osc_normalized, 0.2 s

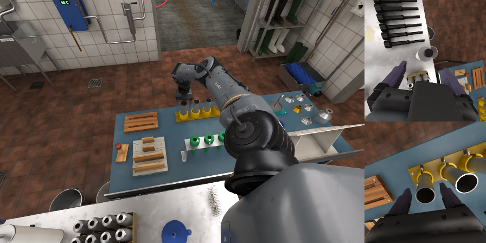R 248 -792 139, 0 0 -100, -99 -15 0, 72. L 668 -1 425, 40 -14 -90, -7 -99 12, 94. Base. Head -83 54. Camera 169 -73 934, 7 -59 -80, -99 -12 0

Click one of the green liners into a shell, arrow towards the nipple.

[0.002, 0.003, 0.255, 0.000, 0.000, 0.000, -0.53, 0.000, 0.000, 0.000, 0.000, 0.000, 0.000, -1.00, 0.000, 0.000, 0.000, 0.000, 0.000]
